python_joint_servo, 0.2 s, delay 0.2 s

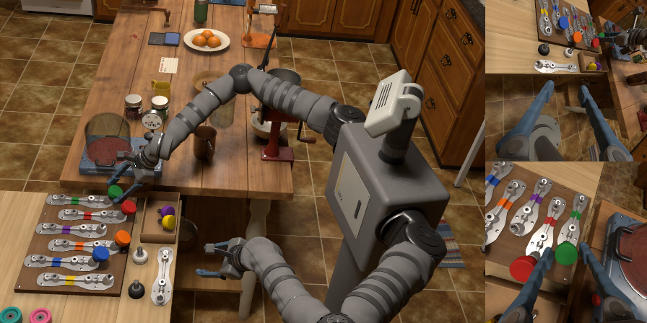R joints 96 51 -122 85 70 -45 -131, 712 -408 19, 60 -9 -79, 23 -93 29, 56. L joints 103 42 -116 129 -141 41 78, 485 10 122, 40 -58 -70, -45 -80 40, 53. Camera 712 994 1346, -22 -73 -65, -97 21 9
right.servo_j([1.676, 0.893, -2.138, 1.479, 1.228, -0.788, -2.295])
right.gripper.move(0.056)
left.servo_j([1.798, 0.734, -2.021, 2.250, -2.467, 0.720, 1.362])
left.gripper.move(0.053)

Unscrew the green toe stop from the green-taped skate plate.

right.servo_j([1.568, 0.903, -1.965, 1.465, 1.231, -0.928, -1.229])
